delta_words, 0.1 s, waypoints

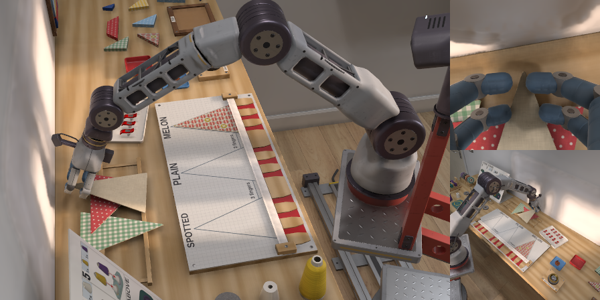R -356 1028 1041, -41 91 -4, -6 1 100, 11, tips 18 -18 128, 18 9 126, -18 21 131, -18 -22 131. Base. Camera 1074, 0 66 75, 100 -1 0

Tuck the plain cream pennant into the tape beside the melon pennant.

R right 15 up 8 away 4 tipaway 1 tipright 9 close 1t500500500i500500500m500488495r500512495 B500500500
